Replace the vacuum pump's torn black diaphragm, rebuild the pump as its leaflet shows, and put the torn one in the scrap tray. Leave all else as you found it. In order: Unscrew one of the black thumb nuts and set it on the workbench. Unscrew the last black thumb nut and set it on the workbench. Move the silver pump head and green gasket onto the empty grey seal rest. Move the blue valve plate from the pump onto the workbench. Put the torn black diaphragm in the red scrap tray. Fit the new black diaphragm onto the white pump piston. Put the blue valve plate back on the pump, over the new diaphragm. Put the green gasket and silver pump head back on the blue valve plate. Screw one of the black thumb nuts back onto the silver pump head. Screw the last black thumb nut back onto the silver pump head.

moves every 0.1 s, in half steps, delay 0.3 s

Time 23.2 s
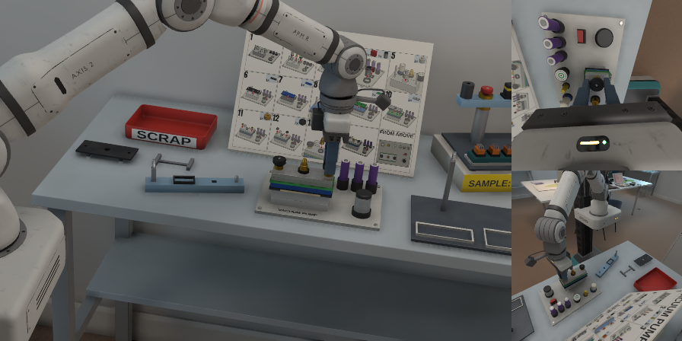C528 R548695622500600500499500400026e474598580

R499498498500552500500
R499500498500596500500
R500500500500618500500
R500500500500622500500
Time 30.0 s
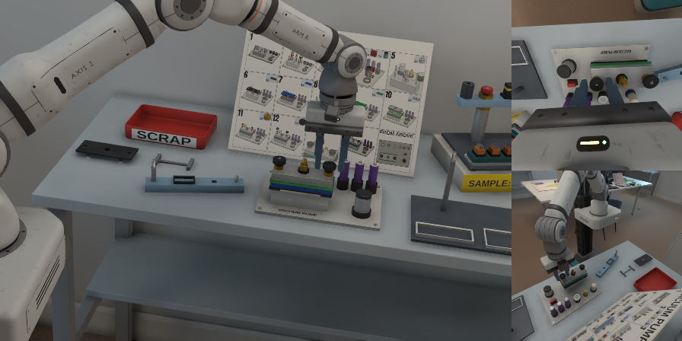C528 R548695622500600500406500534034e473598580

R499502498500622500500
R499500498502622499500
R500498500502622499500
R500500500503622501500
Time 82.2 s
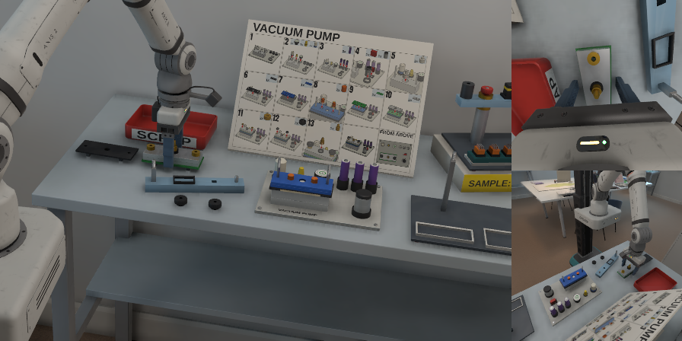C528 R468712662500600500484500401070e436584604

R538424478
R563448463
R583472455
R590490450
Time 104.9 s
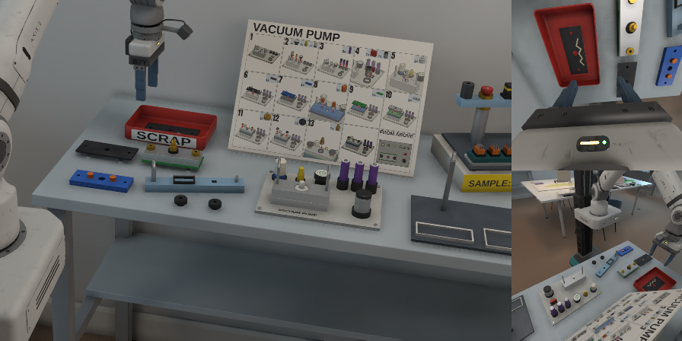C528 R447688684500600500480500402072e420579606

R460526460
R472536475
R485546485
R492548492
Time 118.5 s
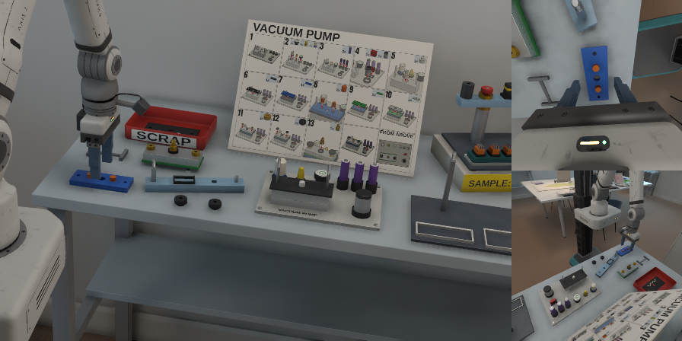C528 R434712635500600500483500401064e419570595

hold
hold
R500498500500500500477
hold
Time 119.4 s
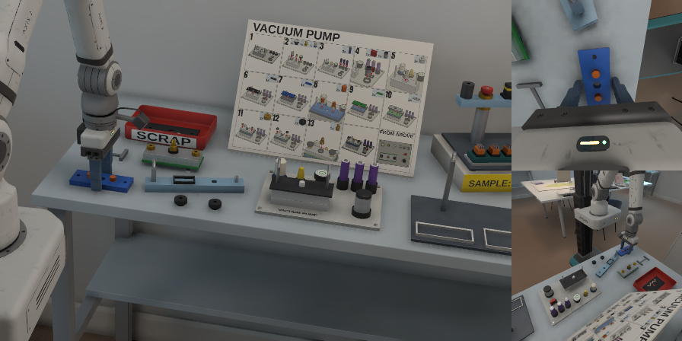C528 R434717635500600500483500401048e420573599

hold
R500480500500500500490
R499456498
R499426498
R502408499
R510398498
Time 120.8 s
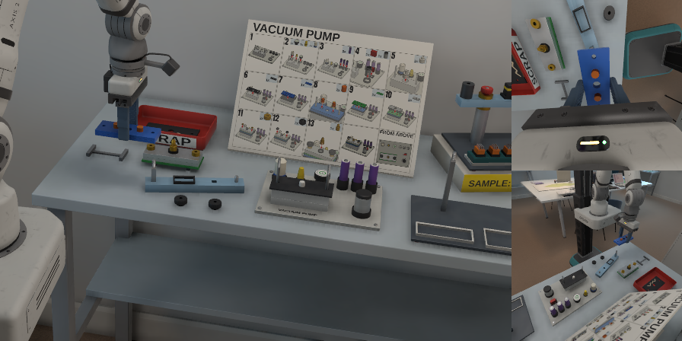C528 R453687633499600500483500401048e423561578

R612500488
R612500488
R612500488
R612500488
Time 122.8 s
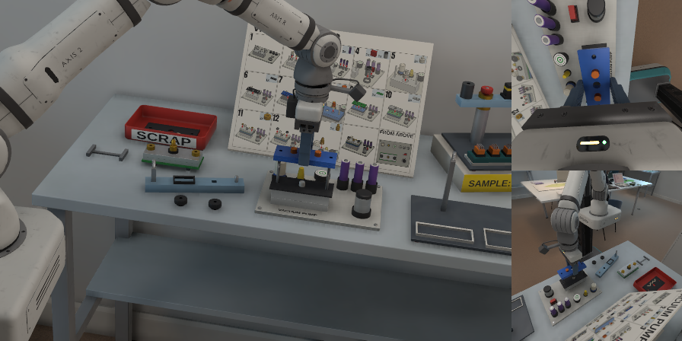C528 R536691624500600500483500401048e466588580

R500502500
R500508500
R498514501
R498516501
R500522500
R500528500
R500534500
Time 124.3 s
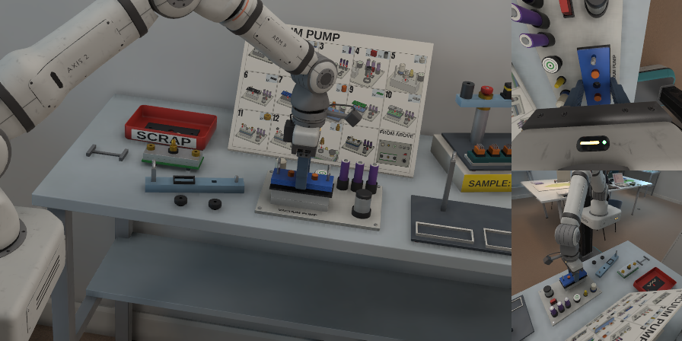C528 R536705624500600500483500401048e470595583

R500502500499500498514
hold
hold
R500502500500500500500
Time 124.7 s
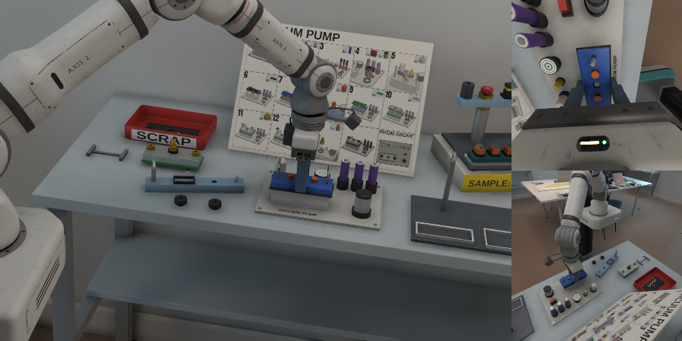C528 R536705624500600500483500401048e470595583

hold
hold
hold
hold
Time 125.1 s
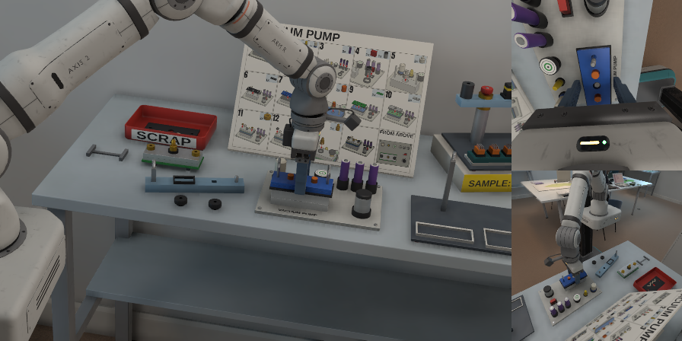C528 R536706624500600500483500401062e470595583

R500476500
R498448501
R485424506
R468418516500500500510
R440440533
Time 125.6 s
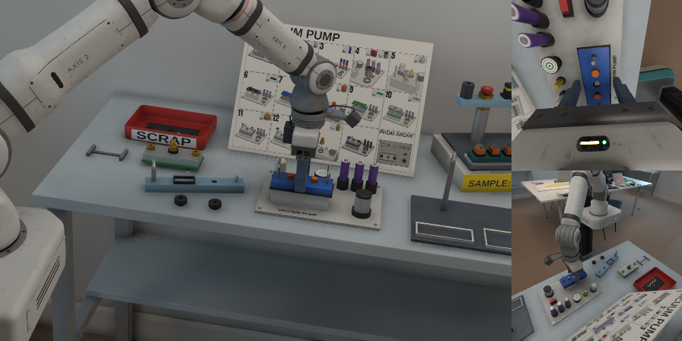C528 R536701624500600500483500401062e468593582

R418468547
R406490554
R401496554
R401500554
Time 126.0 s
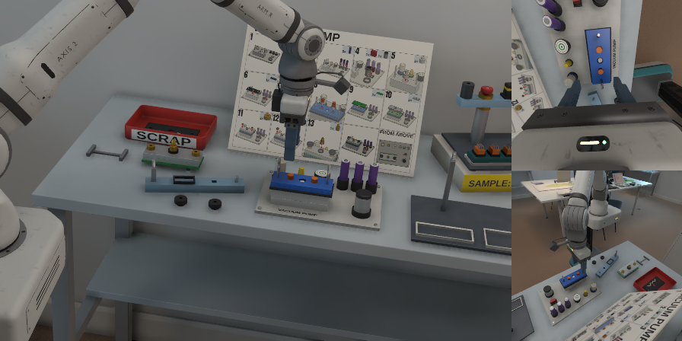C528 R524688631501600500483500401071e459583582

R402500556
R402500556501498502500
R403500553
R403500553
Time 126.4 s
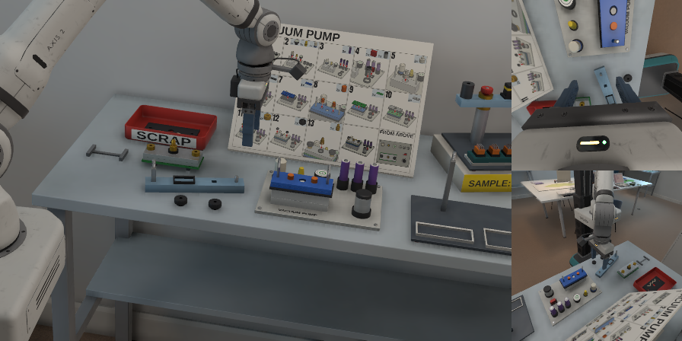C528 R504688642501600500483500401072e448578587

R404500555
R410504550
R422510541
R442522533
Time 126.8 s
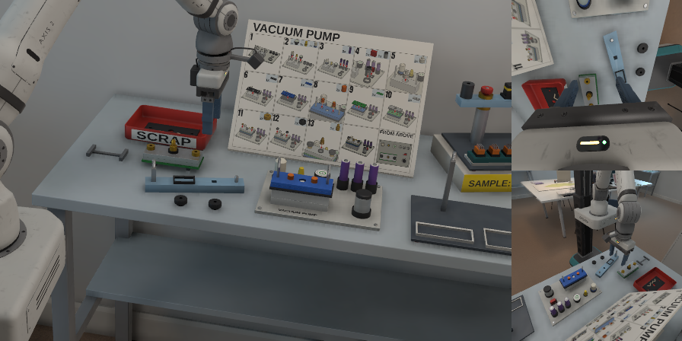C528 R486688652500600500484500401072e440575591

R460534523
R476546514
R486550508
R494550502
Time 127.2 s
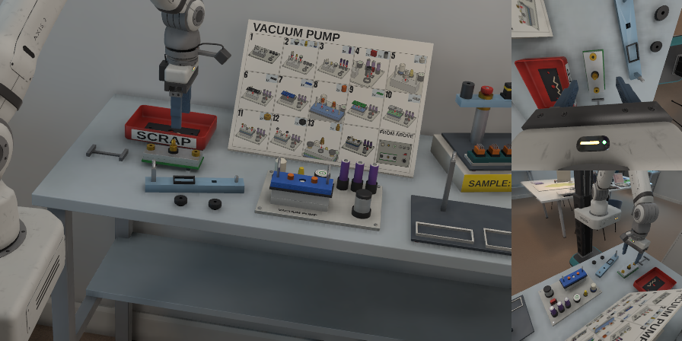C528 R470693661500600500484500401072e433576597

R500542500
R502526499
R500508500
hold
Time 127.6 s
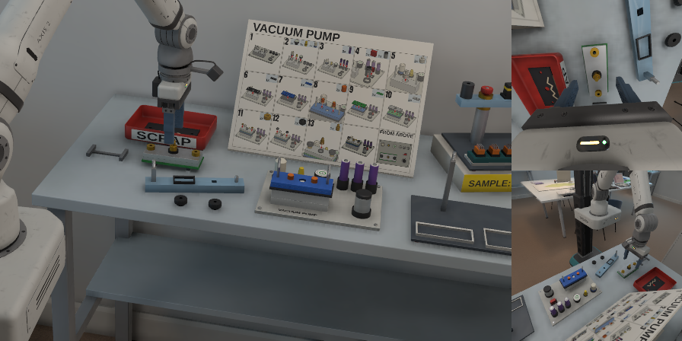C528 R468703662500600500484500401072e434581602

hold
hold
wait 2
R500516500
R500534500
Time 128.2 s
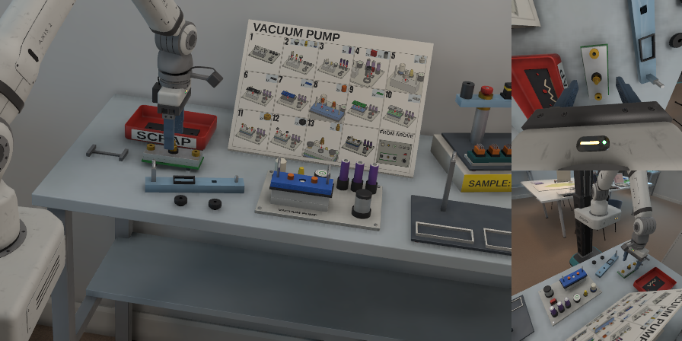C528 R468704662500600500484500401072e434581602

R500548500
R501548502
R500544500
R500536500
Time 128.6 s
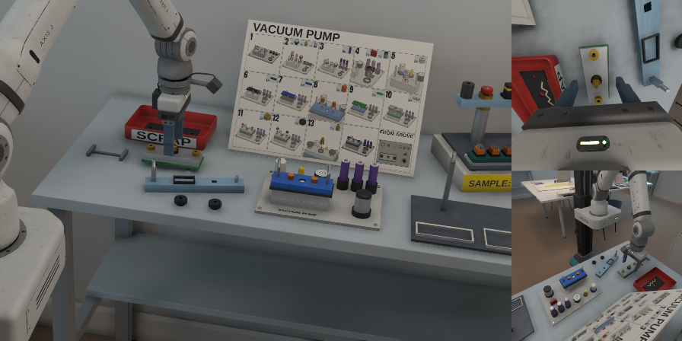C528 R468710662500600500484500401072e436585604

R500520500
R500506500
hold
R499500498500500500478
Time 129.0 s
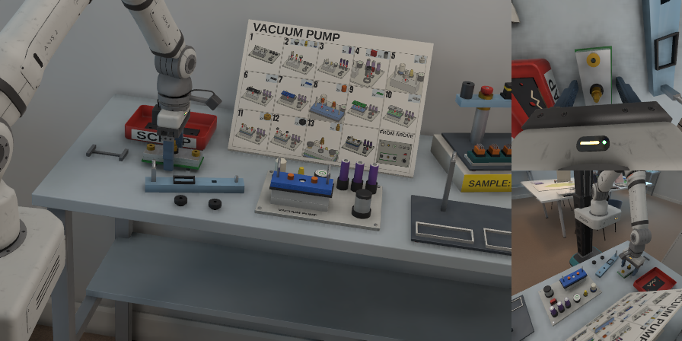C528 R468717662500600500484500401072e437589608

hold
hold
hold
hold
hold
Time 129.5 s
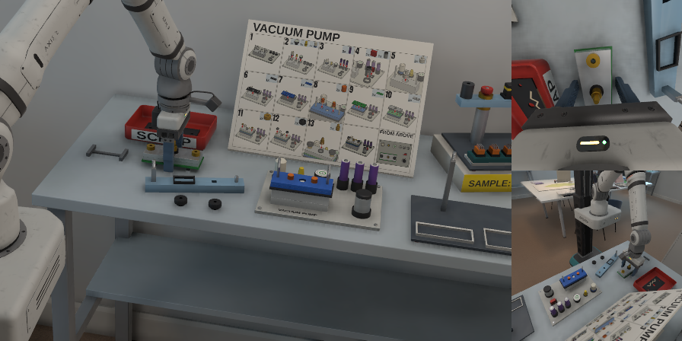C528 R468717662500600500484500401060e437589607

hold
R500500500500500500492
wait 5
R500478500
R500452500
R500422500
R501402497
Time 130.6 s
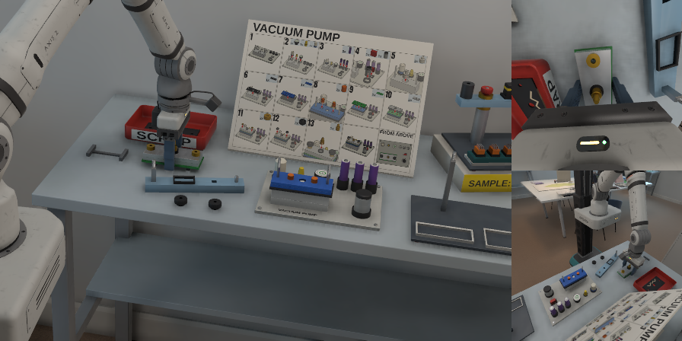C528 R468717662500600500484500401055e437588607

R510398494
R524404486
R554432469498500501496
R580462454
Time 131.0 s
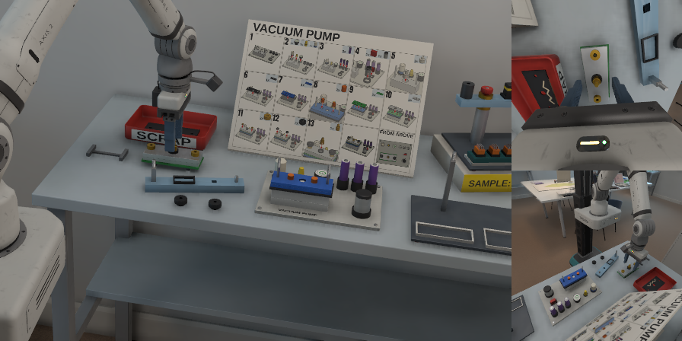C528 R469700662500600500484500401056e433578599

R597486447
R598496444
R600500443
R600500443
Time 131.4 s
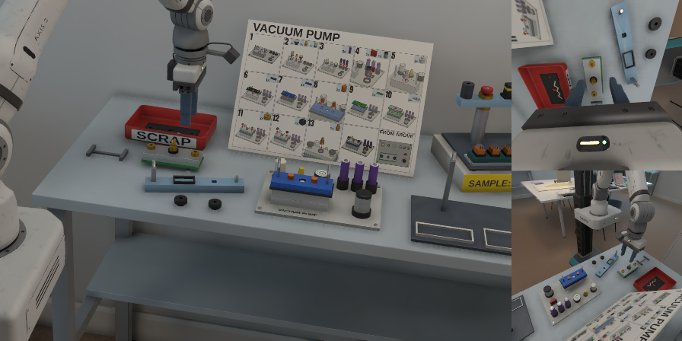C528 R481688655500600500484500401049e438575592

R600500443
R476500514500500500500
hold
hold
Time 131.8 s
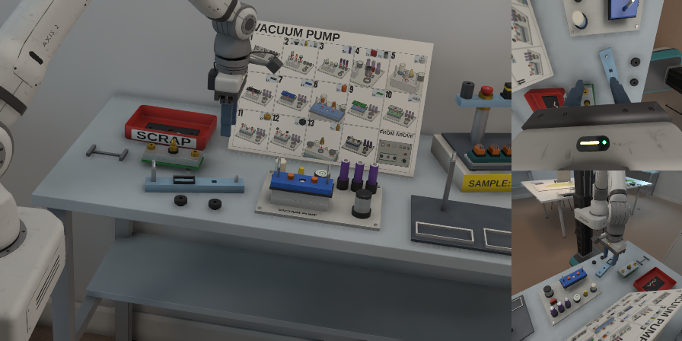C528 R500688644500600500484500401049e446577588

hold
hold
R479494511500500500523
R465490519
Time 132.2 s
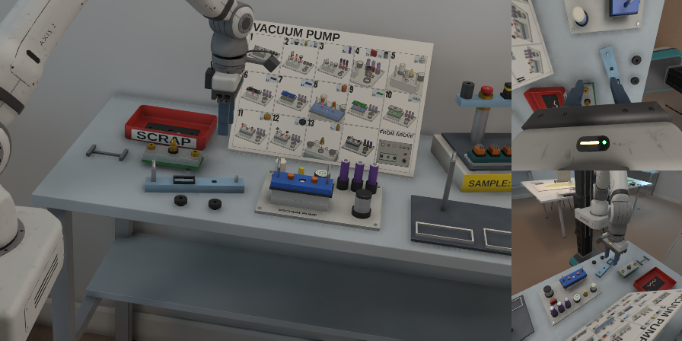C528 R497688646500600500484500401049e445577589

R445492529
R424496542
R414500549
R416502548
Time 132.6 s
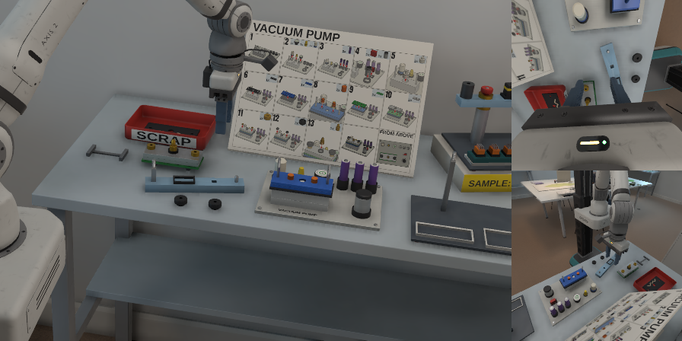C528 R492687649499600500484500401058e441575590

R424518540
R437538535
R464560522
R486570508
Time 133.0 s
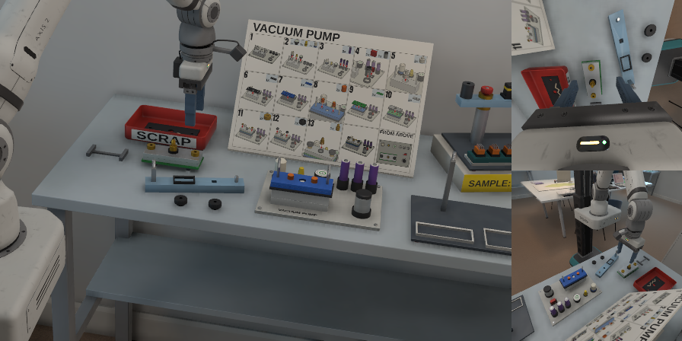C528 R475687658500600500484500401072e433575595

R498560501
R500542500502500499500
R500522500
hold
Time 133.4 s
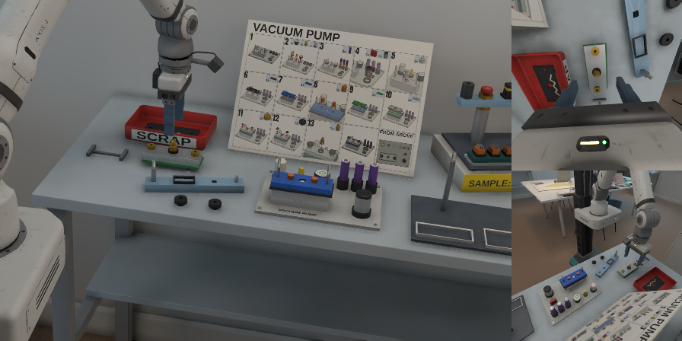C528 R468700662500600499484499401072e434580601

hold
hold
hold
hold
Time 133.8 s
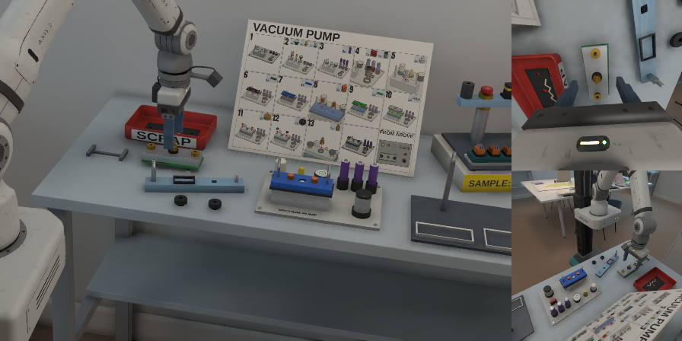C528 R468704662500600500484500401072e434581602

hold
R479506502500500500464
R459512506
R446516510
R446516510
R461522505
R480524504
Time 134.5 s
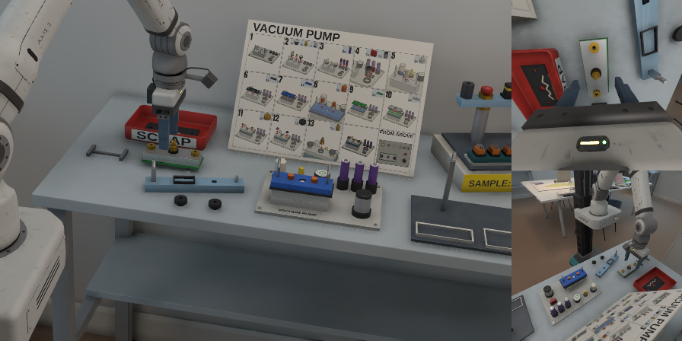C528 R463705663500600500484500401058e431581604

R494518500
hold
hold
R500498500500500500479
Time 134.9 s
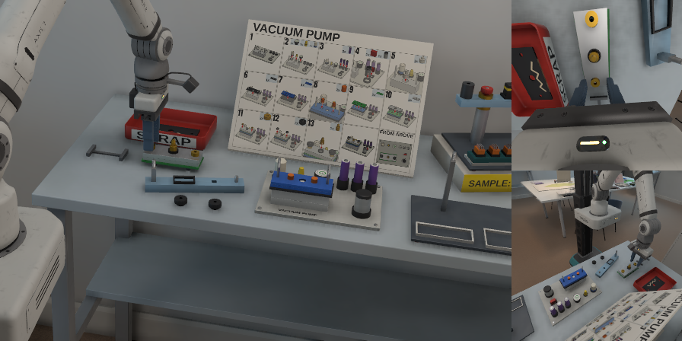C528 R456710664500600500484500401036e429583606

hold
hold
hold
hold
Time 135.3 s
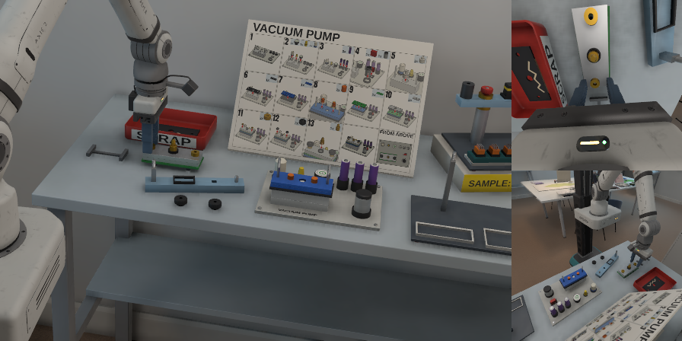C528 R456710664500600500484500401036e429583606

hold
hold
hold
R500500500500500500518
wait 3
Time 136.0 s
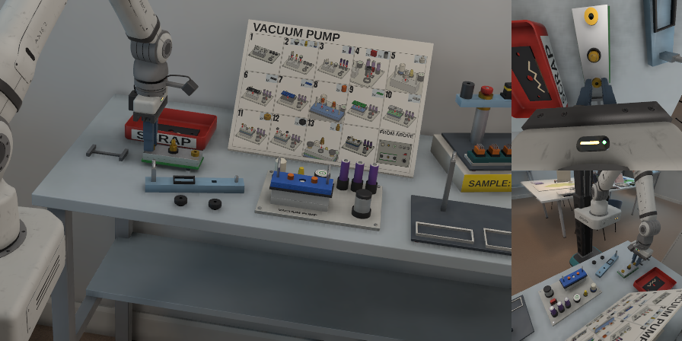C528 R456710664500600500484500401017e429583606

hold
hold
hold
hold
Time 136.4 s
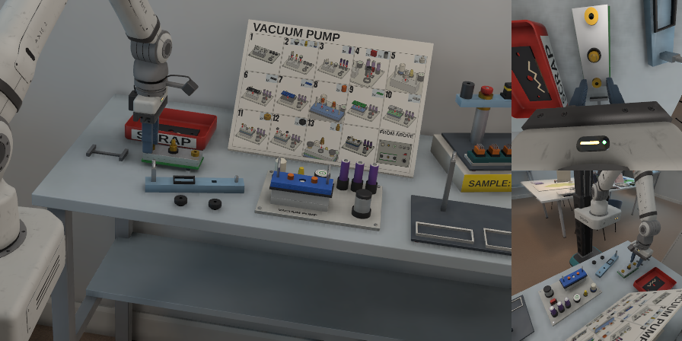C528 R456710664500600500484500401035e429583606

R510488498
R522478495
R544482492
R564494488
R577500487
R576500486
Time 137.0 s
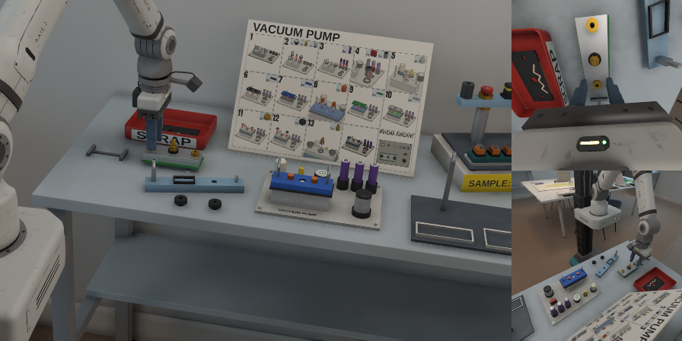C528 R460707663500600500484500401035e431582604

R566500488
R554504490
R534512494
R516518498
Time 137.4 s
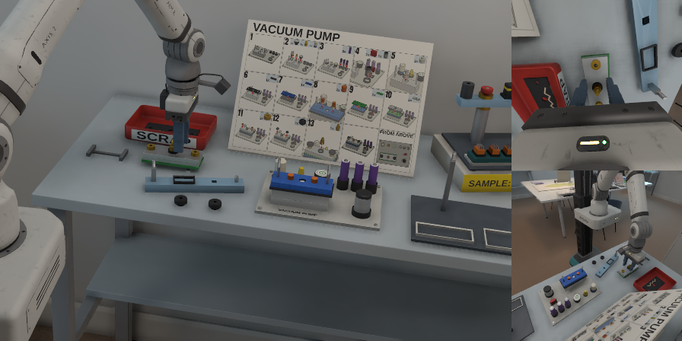C528 R476707661500600500484500401035e439585603

R504514500
hold
hold
R499500498500500500480
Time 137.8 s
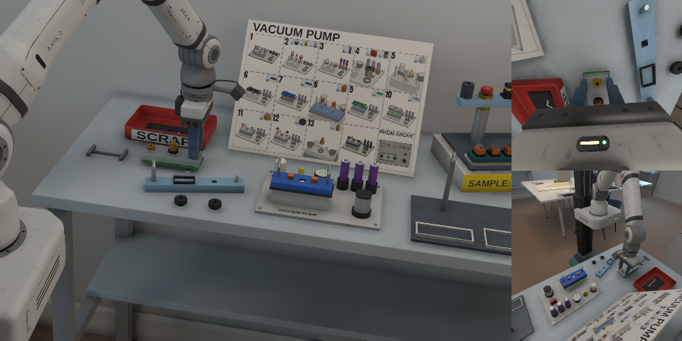C528 R481710660500600500484500401035e442587603

hold
hold
hold
hold
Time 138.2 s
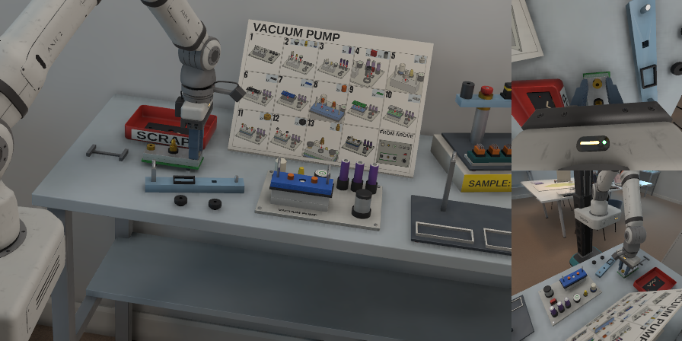C528 R481710660500600500484500401024e442587603

hold
R500498500500500500518
hold
hold
R500500500
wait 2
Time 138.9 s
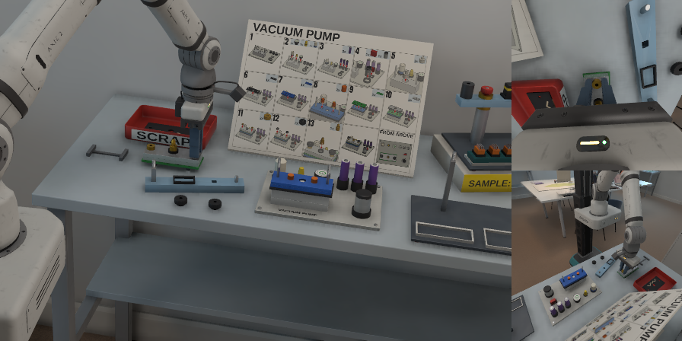C528 R481710660500600500484500401025e442587603

hold
hold
R494482500500500500537
R486466502
R466466506
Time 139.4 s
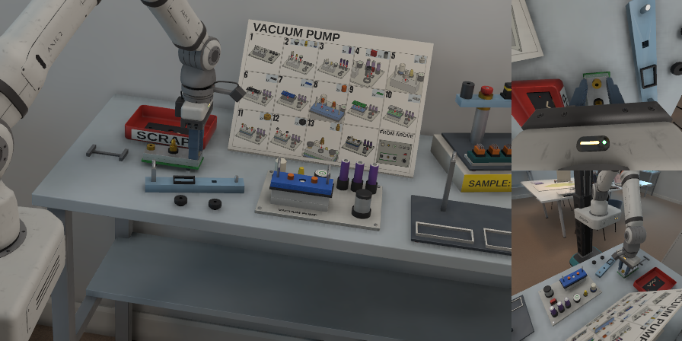C528 R481710660500600500484500401035e442587603

R449480508
R447490509
R457494507
R476496504
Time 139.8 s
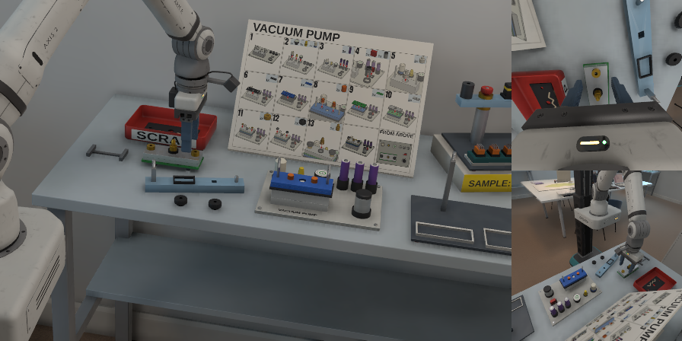C528 R474704661500600500484500401063e437583602

hold
hold
hold
hold
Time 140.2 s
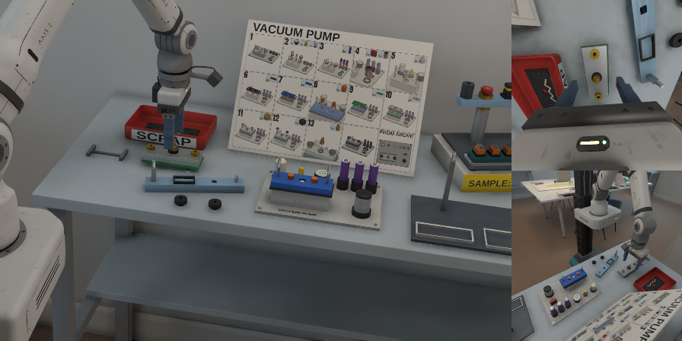C528 R468704662500600500484500401072e434581602

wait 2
R500516500
R500534500
R500548500
R500548500
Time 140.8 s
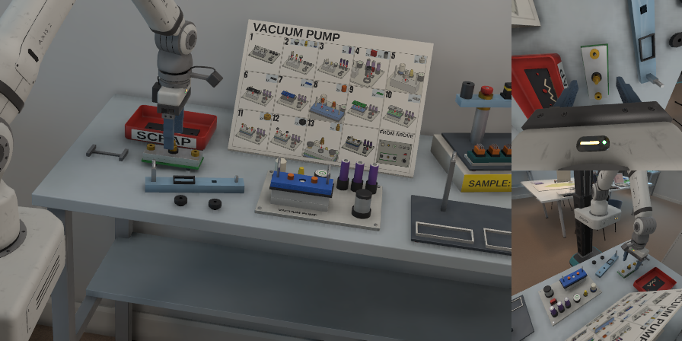C528 R468704662500600500484500401072e435582603

R500544500500502500500
R500536500
R500522500
hold
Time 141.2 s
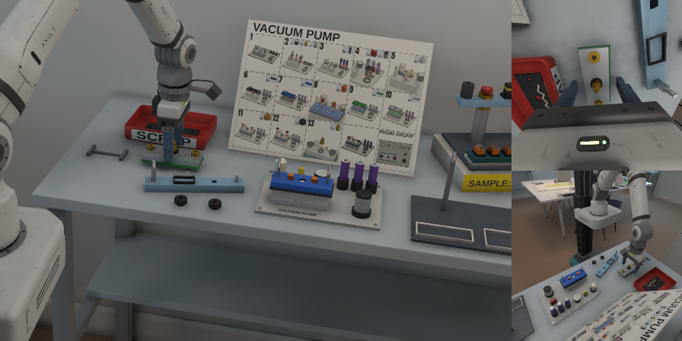C528 R468713662500600500484500401072e437587606

hold
R500500500500500500476
hold
hold
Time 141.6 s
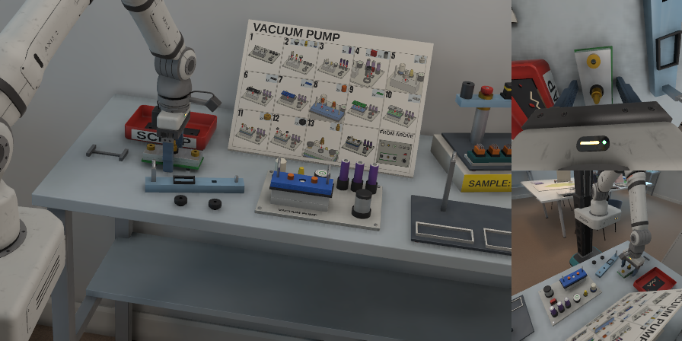C528 R468717662500600500483500401072e437589608

hold
hold
hold
hold
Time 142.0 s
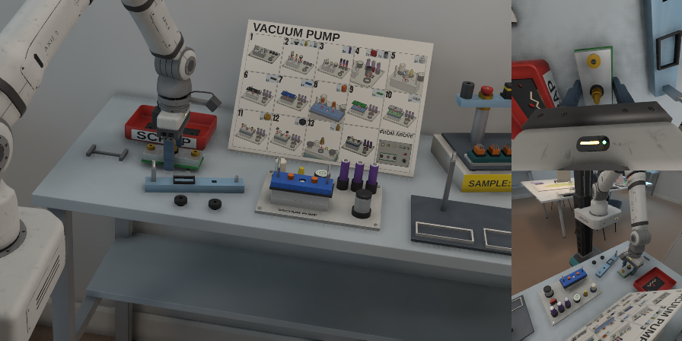C528 R468717662500600500483500401055e437589608

hold
R500480500500500500490
R499458498
R499430498
R501412497
R506402498
